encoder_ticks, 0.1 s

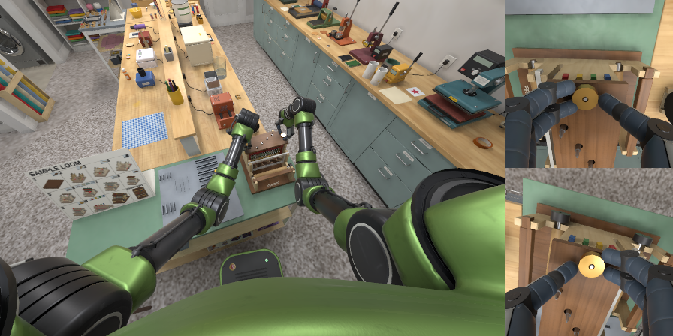R joints 10 30 84 24 -81 145, 689 -281 221, 0 0 -100, -88 -47 0, 26, tips 0 -21 144, 12 22 146, -12 23 147. L joints -30 36 74 -22 -76 -146, 660 -73 222, 0 0 -100, 100 8 0, 22, tips 0 18 143, 12 -23 146, -12 -19 145. Torso joints 768. Base. Camera 103 -14 899, 51 -9 -85, -17 -99 0
2157,2390,2998,2315,1131,3698,26,0,-21,144,12,22,146,-12,23,147,1701,2456,2885,1793,1187,386,22,0,18,143,12,-23,146,-12,-19,145,768,0,0,2048

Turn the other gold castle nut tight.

2145,2392,3033,2325,1083,3641,8,0,-8,140,12,12,143,-12,10,143,1707,2449,2932,1774,1136,446,4,0,6,138,12,-9,142,-12,-8,142,768,0,0,2048
